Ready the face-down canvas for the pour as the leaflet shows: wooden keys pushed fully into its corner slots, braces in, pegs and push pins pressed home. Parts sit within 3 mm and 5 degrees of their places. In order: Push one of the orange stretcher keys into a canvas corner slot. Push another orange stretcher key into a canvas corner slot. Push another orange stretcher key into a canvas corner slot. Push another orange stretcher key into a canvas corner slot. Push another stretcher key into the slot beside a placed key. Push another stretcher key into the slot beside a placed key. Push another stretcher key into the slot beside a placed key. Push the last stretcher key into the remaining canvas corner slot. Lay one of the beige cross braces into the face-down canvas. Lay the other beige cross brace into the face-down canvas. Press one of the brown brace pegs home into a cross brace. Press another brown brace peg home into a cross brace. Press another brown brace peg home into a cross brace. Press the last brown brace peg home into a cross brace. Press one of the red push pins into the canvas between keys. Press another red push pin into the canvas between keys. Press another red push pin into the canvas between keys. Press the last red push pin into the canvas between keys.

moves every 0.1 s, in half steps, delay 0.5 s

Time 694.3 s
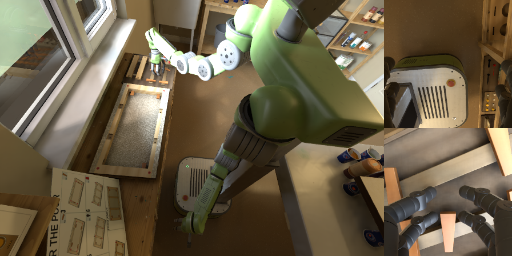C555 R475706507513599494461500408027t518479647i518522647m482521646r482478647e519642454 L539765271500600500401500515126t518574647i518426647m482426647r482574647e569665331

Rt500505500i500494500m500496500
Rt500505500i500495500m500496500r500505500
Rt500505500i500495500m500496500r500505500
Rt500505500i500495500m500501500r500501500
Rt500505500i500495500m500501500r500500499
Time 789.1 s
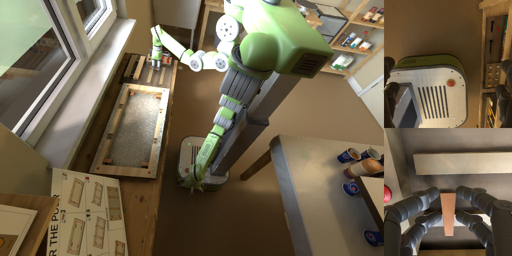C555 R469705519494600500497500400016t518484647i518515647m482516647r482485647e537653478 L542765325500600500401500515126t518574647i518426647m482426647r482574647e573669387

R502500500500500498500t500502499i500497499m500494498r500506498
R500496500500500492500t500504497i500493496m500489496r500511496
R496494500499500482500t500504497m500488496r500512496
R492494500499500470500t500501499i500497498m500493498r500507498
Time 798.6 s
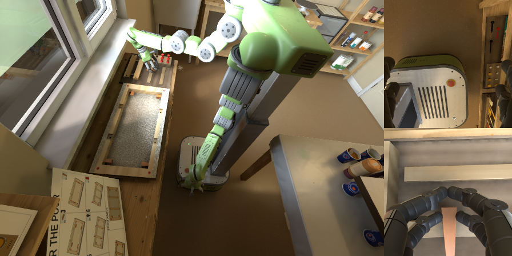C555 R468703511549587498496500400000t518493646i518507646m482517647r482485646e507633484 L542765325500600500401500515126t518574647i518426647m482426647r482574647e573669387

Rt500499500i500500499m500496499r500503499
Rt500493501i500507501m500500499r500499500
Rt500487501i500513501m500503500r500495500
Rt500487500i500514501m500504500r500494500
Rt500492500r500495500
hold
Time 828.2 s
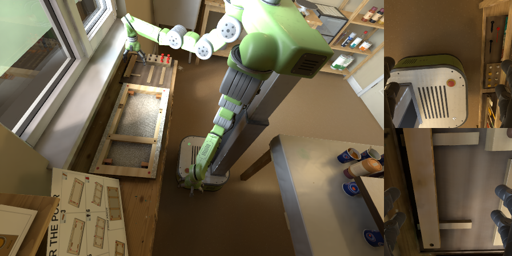C555 R432695517500600500600500496118t519433647i518567647m482567647r482433647e503626487 L542765325500600500401500515126t518574647i518426647m482426647r482574647e573669387

R502504500
R502516502500498500500
R502532502
R502544500
R502536498
R502520498
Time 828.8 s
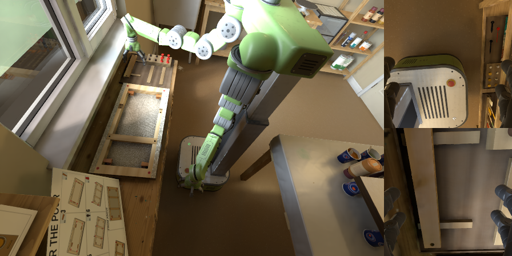C555 R432696517500600500600500496118t519433647i518567647m482567647r482433647e503627487 L542765325500600500401500515126t518574647i518426647m482426647r482574647e573669387

R502508498
hold
hold
Rt500504500i500498500m500498500r500502500
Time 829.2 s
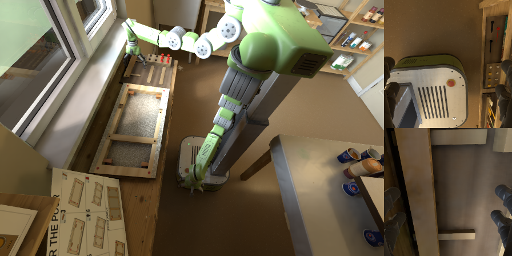C555 R432704517501600500600499497118t519433647i518567647m482567647r482433647e502629488 L542765325500600500401500515126t518574647i518426647m482426647r482574647e573669387

Rt500510500i500493500m500492500r500508500
Rt500512500i500489500m500489500r500511500
Rt500509500i500490500m500489500r500511500
Rt500506500i500490500m500489500r500511500
Rt500504500i500490500m500489500r500511500
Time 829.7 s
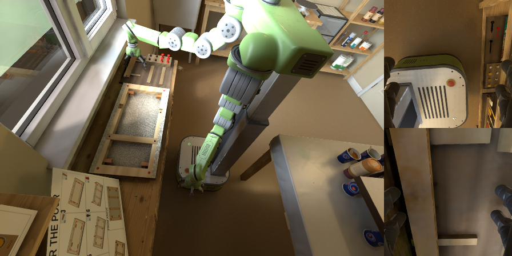C555 R432705517500600500600500497114t519435647i518566647m482565647r482434647e502630487 L542765325500600500401500515126t518574647i518426647m482426647r482574647e573669387

Rt500504500i500490500m500489500r500511500
Rt500506500i500490500m500489500r500511500
Rt500508500i500489500m500488500r500511500
Rt500508500i500489500m500488500r500512500
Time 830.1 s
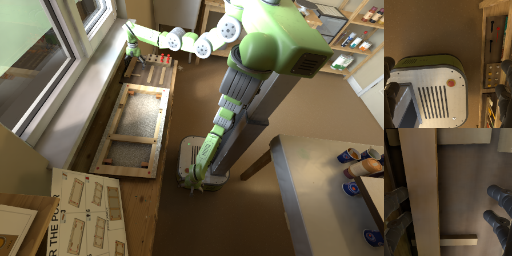C555 R432705517500600500600500497090t519447647i518553647m482551647r482448647e502630487 L542765325500600500401500515126t518574647i518426647m482426647r482574647e573669387

Rt500508500i500488500m500488500r500512500
Rt500508500i500488500m500488500r500512500
Rt500511500i500487500m500488500r500513500
Rt500512500i500489500m500494500r500506500
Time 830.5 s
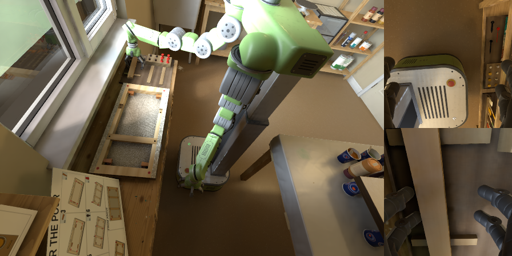C555 R432705517500600500600500497073t519453647i518542647m482540647r482459647e502630487 L542765325500600500401500515126t518574647i518426647m482426647r482574647e573669387

Rt500512500i500494500m500495500r500506500
Rt500501500i500498499m500496499r500504499
Rt500503498i500490496m500485495r500514495
Rt500509496i500481492m500476490r500522491
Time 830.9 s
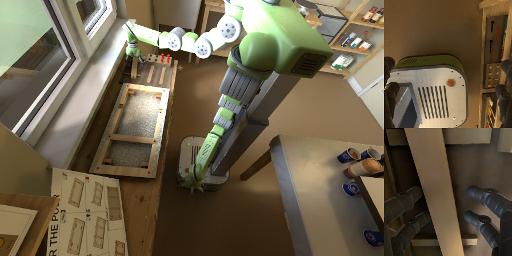C555 R432705517500600500600500497047t519464647i518528647m482525647r482473647e502630487 L542765325500600500401500515126t518574647i518426647m482426647r482574647e573669387

Rt500515495i500477490m500473489r500526489
Ri500479492
Ri500480492r500527489
hold
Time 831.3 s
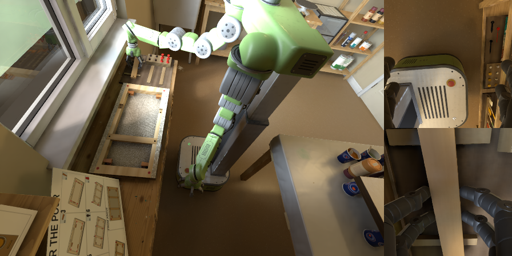C555 R432705517500600500600500497033t519471647i518521646m482523647r482476647e502630487 L542765325500600500401500515126t518574647i518426647m482426647r482574647e573669387

Rr500526490
R502494498
R504478488500496500500
R507460474500488500500
R512456444500476500500
R517462413500464500500
R521474397500456498500
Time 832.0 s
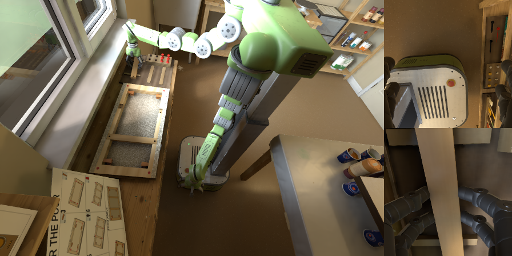C555 R432705517500600500600500497030t519473646i518518645m482522646r482477647e502630487 L542765325500600500401500515126t518574647i518426647m482426647r482574647e573669387

R521484391500454498500
R521490389500454498500
R521492391498452498500
R521496391498452498500
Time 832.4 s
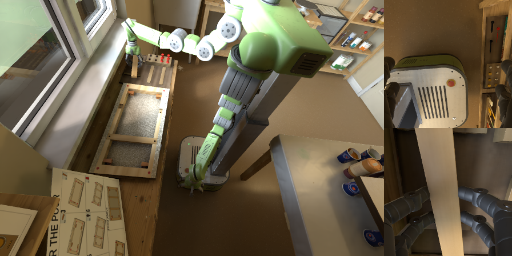C555 R433698509500600500599500510030t519473646i518518645m482522646r482477647e507631481 L542765325500600500401500515126t518574647i518426647m482426647r482574647e573669387

R521496391500454498500e523498455
R521498391500454500500e521496457 Le498494496
R521500391498452500500
R523502391498452498500
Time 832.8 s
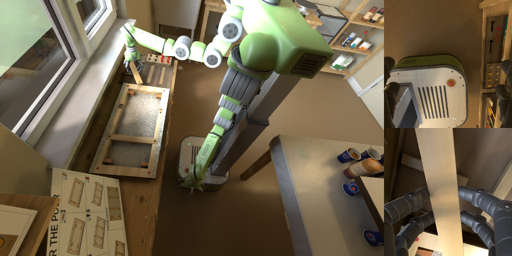C555 R438694482500600500588500548030t519473646i518518645m482522646r482477647e514633469 L542765325500600500401500515126t518574647i518426647m482426647r482574647e573669387

R521500391498454498500
R521504393498454500500
R521506393500454500500
R521506397500456500500
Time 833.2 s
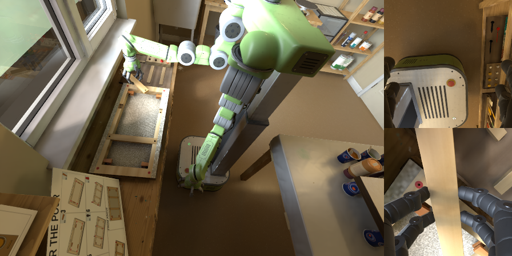C555 R442694462500600501569499572030t519473646i518518645m482522646r482477647e520634460 L542765325500600500401500515126t518574647i518426647m482426647r482574647e573668387

R517506407498460500500r500527489
R512504436498472500500
R509502466498484500500
R506500488
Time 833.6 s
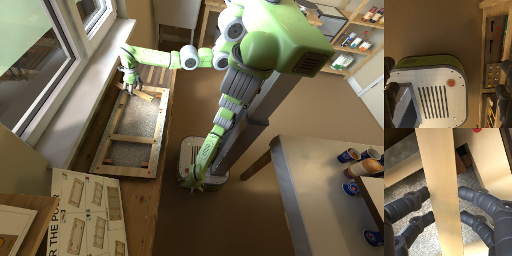C555 R446695438500600501539499592030t519473646i518518645m482522646r482477647e522634451 L542765325500600500401500515126t518574647i518426647m482426647r482574647e573668387

hold
hold
hold
hold
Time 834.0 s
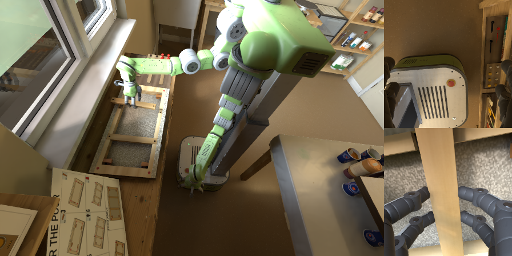C555 R449696420500600501513499599030t519473646i518518645m482522646r482477646e522634445 L542765325500600500401500515126t518574647i518426647m482426647r482574647e573668387

R502498502
R502498504
hold
hold
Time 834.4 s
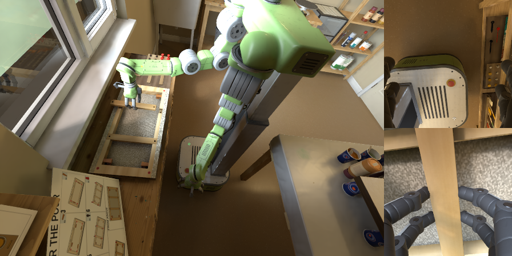C555 R449696419500600500513499599030t519473646i518518645m482522646r482477646e522634445 L542765325500600500401500515126t518574647i518426647m482426647r482574647e573668387

hold
R510500502496500502500
R518502501492500502500
R530502503486500504500
R538502505480500505500
R534502505482500505500
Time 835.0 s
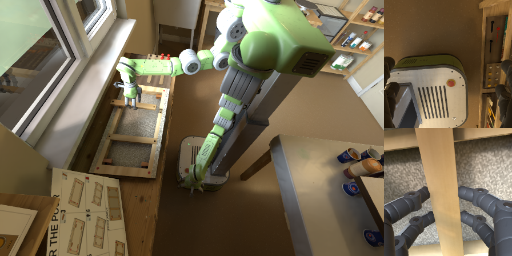C555 R449696420500600500513500599030t519473646i518518645m482522646r482477646e522634445 L542765325500600500401500515126t518574647i518426647m482426647r482574647e573668387

R522502503488500502500
R512506500
R504508498
R502510500500500500500
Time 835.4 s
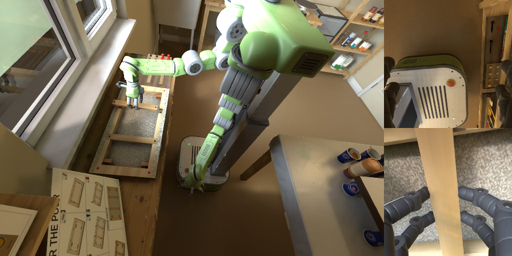C555 R454697420498600492513508599030t519473646i518518645m482522646r482477646e530638450 L542765325500600500401500515126t518574647i518426647m482426647r482574647e573668387

R502508502
R506504502
R510500500
R508502500500500498500
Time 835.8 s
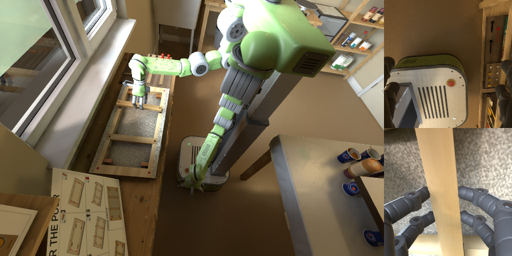C555 R458698420496599485513515598030t519473646i518518645m482522646r482477646e534640452 L542765325500600500401500515126t518574647i518426647m482426647r482574647e573668387

R502504500500500496500
R502506500500500494500i500481493
R502504502500500494500
R502502504
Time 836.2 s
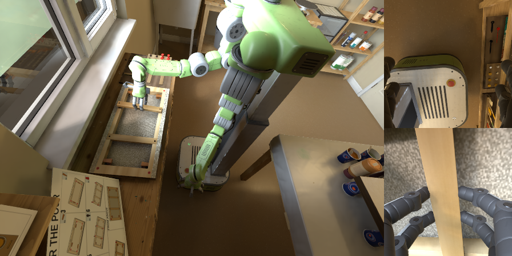C555 R459700420496599485513515598030t519473646i518518645m482522646r482477646e535641452 L542765325500600500401500515126t518574647i518426647m482426647r482574647e573668387

R504500506
R502502504506500500500
R502504502512500500500
R502504500514500500500
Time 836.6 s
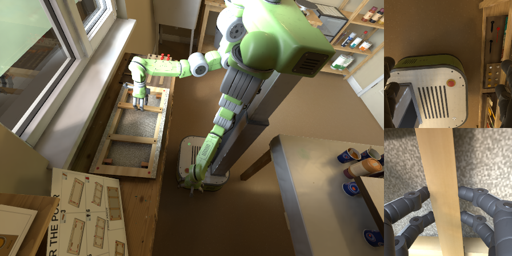C555 R459701420499599485513515598030t519473646i518518645m482522646r482477646e533640451 L542765325500600500401500515126t518574647i518426647m482426647r482574647e573668387

R500506500514500500500
R500508500510500500500
R502508500508500500500
R502506500508500500500
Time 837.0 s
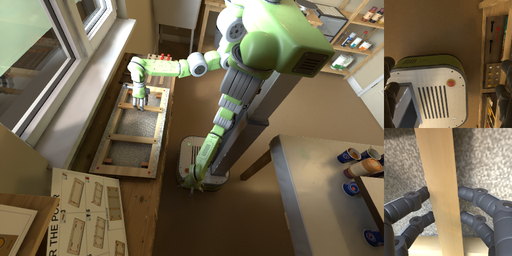C555 R459701420500599488513512598030t519472646i518518645m482522646r482476647e532640450 L542765325500600500401500515126t518574647i518426647m482426647r482574647e573668387

R500504500506500502500
R500502500504500502500
hold
R502498502
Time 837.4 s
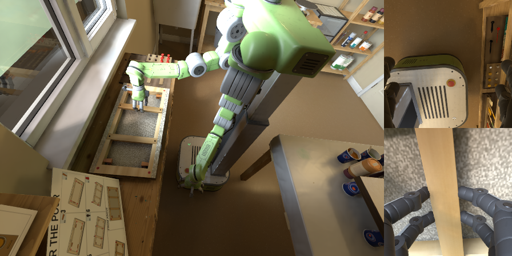C555 R459703420501600497513502599030t519472646i518518645m482522646r482476647e530639448 L542765325500600500401500515126t518574647i518426647m482426647r482574647e573668387

hold
Rt500510497i500486495m500481493r500521492
Rt500504499i500495498m500493498r500508498
Rt500499500i500501500m500501500r500499500
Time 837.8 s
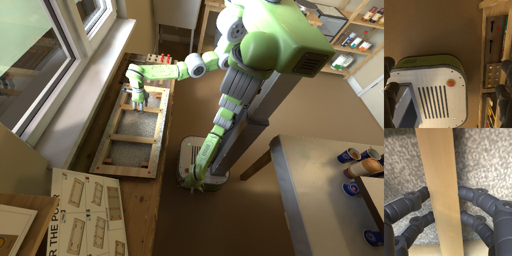C555 R458704420501600501513499599030t519473646i518518645m482522646r482476647e530639447 L542765325500600500401500515126t518574647i518426647m482426647r482574647e573668387

Rt500499500i500501500m500501500r500499500
Rt500498500i500502500m500502500r500499500
Rr500499500
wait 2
R502478500t500501500
R502460502t500501501i500499501m500498500r500503500
R502466508t500507501i500498501m500496500r500506500e500478502 Le500502500
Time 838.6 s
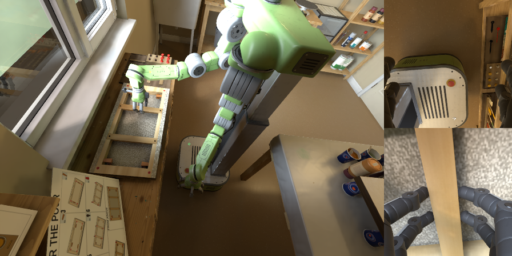C555 R458704420501600501513499599035t519470646i518521646m482524646r482474647e530639447 L542765325500600500401500515126t518574647i518426647m482426647r482574647e573668387

R503480518t500511501
R497484548500502500500t500505500m500496500r500505500
R494482578500504500500t500505500
R495482596500504498500t500506498i500491497m500491498r500510497e507504532
